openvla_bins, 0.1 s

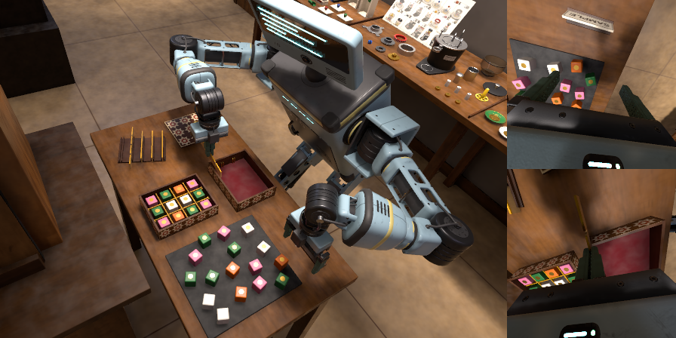R -148 -57 1209, -9 69 72, 89 -26 37, 2. L 125 214 940, -11 66 74, 55 66 -51, 110. Base. Camera 968, 11 -66 -74

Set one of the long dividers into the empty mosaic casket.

145 132 127 128 126 125 1 128 128 128 128 128 128 255 128 128 128
